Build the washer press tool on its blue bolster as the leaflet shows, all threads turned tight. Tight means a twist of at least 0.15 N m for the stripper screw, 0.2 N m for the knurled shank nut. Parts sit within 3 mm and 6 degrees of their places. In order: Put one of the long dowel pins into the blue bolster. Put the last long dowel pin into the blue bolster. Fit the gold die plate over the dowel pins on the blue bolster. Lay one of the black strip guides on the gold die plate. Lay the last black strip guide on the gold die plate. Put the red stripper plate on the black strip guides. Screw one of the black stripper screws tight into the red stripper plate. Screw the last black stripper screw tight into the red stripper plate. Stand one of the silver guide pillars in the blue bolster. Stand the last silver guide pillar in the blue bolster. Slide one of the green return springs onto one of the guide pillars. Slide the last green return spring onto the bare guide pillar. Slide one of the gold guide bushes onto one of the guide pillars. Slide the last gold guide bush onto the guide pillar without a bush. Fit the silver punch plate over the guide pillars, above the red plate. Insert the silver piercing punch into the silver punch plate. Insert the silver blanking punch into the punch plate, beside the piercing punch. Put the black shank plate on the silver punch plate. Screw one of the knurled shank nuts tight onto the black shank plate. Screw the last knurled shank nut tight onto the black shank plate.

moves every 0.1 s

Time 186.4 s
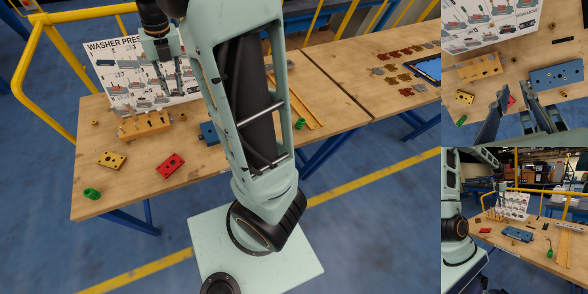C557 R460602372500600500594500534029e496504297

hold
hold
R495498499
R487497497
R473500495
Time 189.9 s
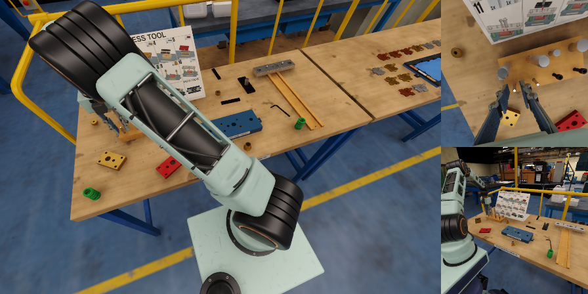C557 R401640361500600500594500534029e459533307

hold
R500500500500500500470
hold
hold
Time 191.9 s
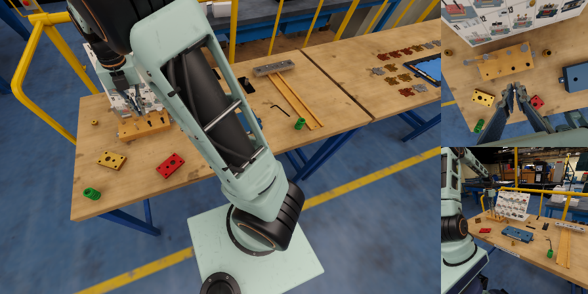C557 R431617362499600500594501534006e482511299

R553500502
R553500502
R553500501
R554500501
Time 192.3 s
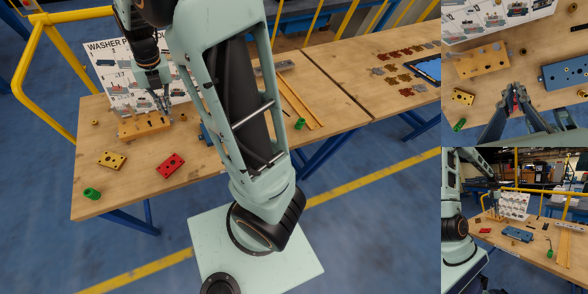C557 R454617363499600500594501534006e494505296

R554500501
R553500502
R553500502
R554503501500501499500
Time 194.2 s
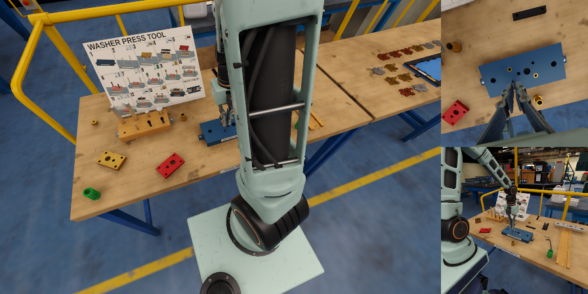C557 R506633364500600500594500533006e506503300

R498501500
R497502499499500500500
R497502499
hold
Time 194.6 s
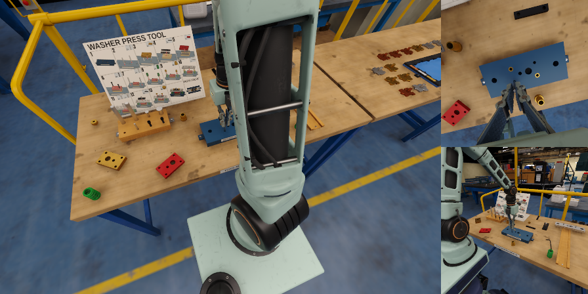C557 R504634364500600499594500533006e506503301

R499501500
R500502500
R500502500
R500502500
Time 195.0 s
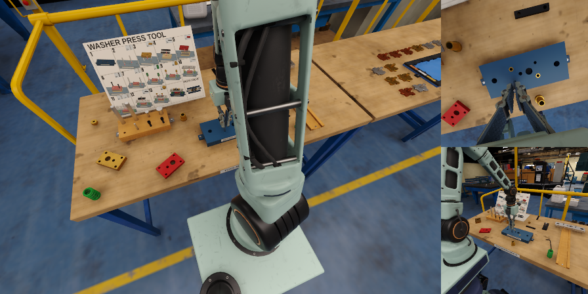C557 R504635364500600499594500533006e505503301

R500503500
R500504500
R500504500
R500505500
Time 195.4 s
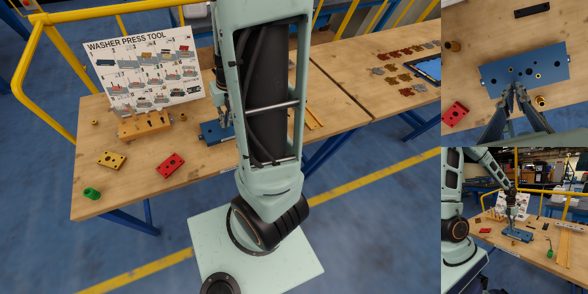C557 R504636364500600500594500533006e505504302

R500507500
R500508500
R500508500
R500510500
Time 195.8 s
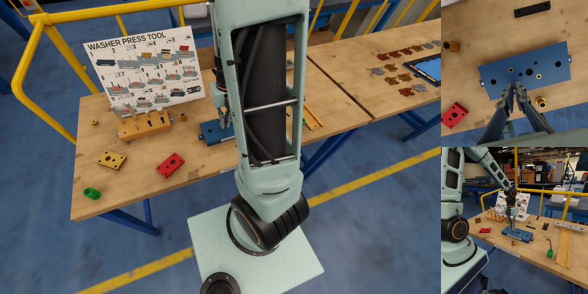C557 R504637364500600500594500533006e505504304

R500511500
R500511500
R500511500
R500511499
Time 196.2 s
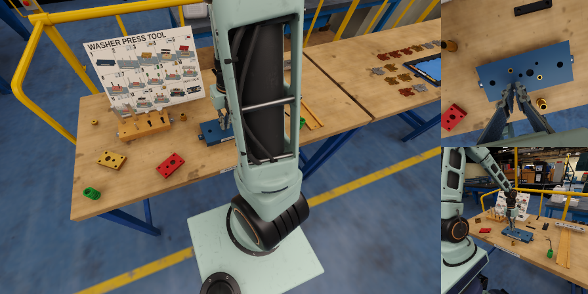C557 R504639364500600500594500533006e504505305

R499511499
R499510500
hold
R500500500
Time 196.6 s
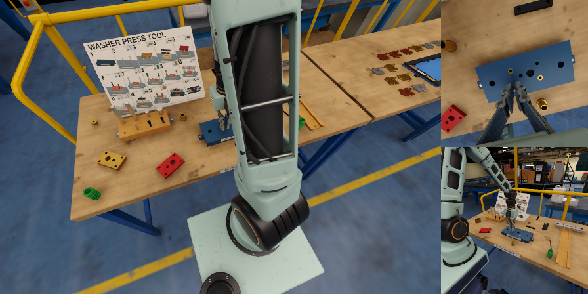C557 R504640364500600500594500533006e504505306

hold
hold
hold
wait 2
R500500500500500500514
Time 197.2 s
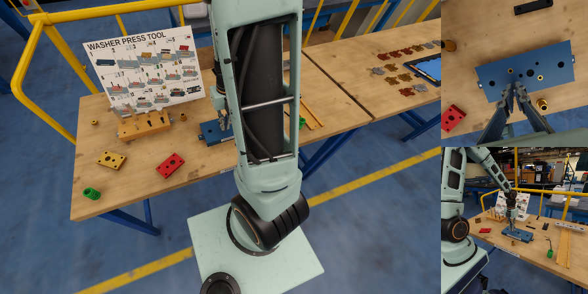C557 R504640364500600500594500533006e504505305

hold
hold
hold
hold
hold
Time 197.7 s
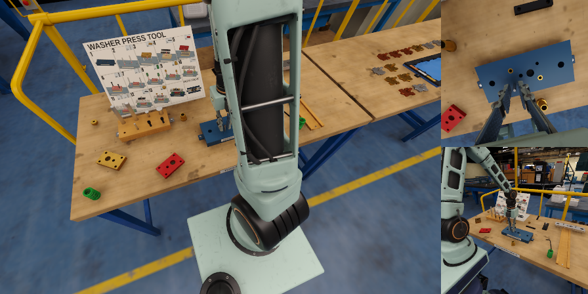C557 R504640364500600500594500533020e504505305

R500494500
R499486500
R494474499
R487466500500499500509
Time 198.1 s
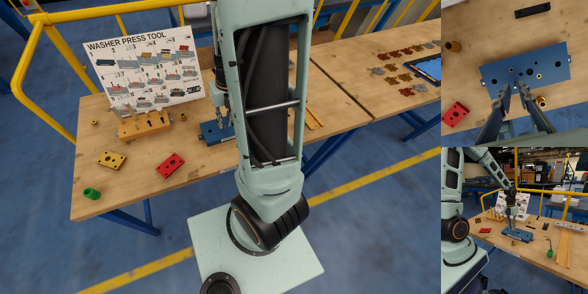C557 R503634364500600500594500533020e506503301

R472469501
R457479501
R448488501
R448494501499500500500
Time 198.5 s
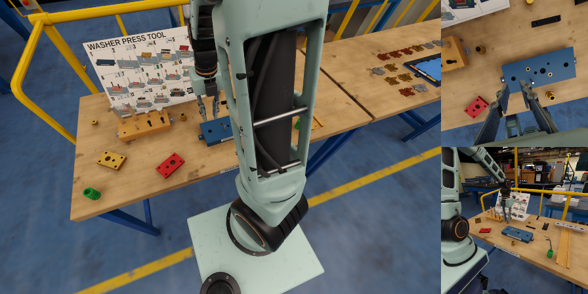C557 R487624364500600500594500534029e504502296

R446497501
R446500501
R446500501
R448500501
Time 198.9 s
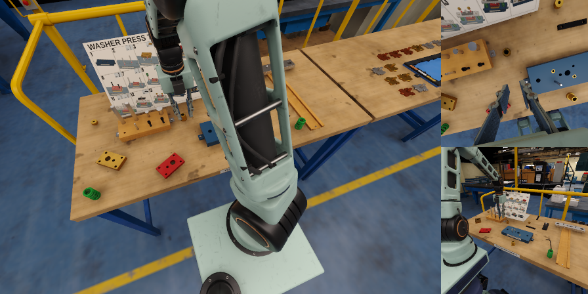C557 R464623365501600499594499534029e494505298

R447500501
R446500501
R448501501e472515505
R449501501500499501500e471517504
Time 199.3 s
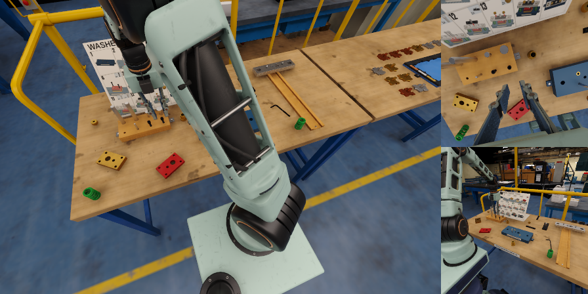C557 R441623365501600499594499534029e483511301

R448502501e473519506
R450503501
R457505501
R464507501
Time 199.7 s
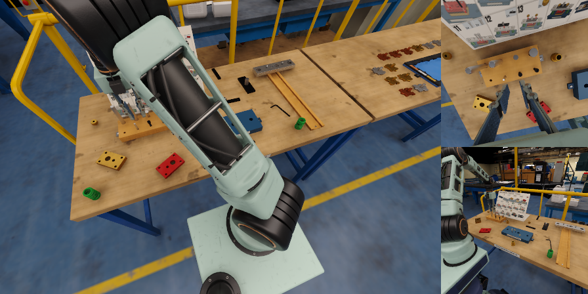C557 R420624366501600499594500535029e471520304

R477511501
R490513500
R497509500
R500504500
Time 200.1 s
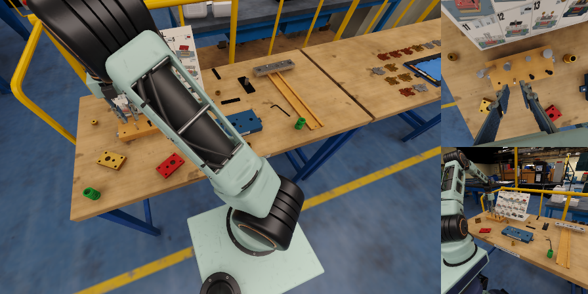C557 R413629366501600499594500535029e467525306

hold
hold
hold
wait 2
R500504500
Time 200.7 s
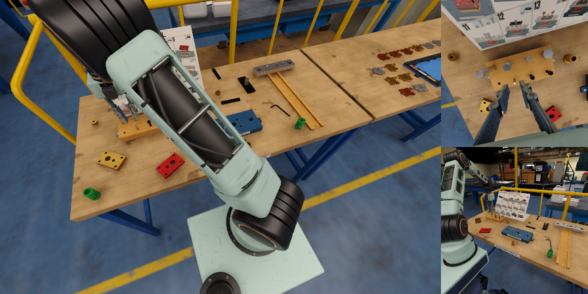C557 R414629366500600499594500535029e467524306

R500509501
R500515501501500499500
R500520500
R500520499
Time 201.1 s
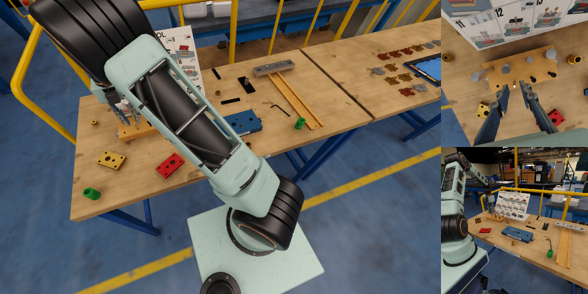C557 R413635366501600500594499535029e465527307

R500517500
R500510501
R500505500
R500502500
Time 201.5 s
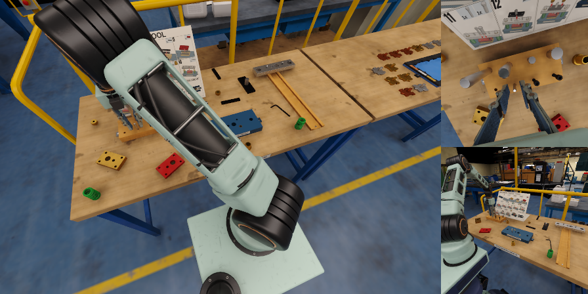C557 R414640366501600500594499535029e464528308

hold
R500500500
R500499500500500500470
hold
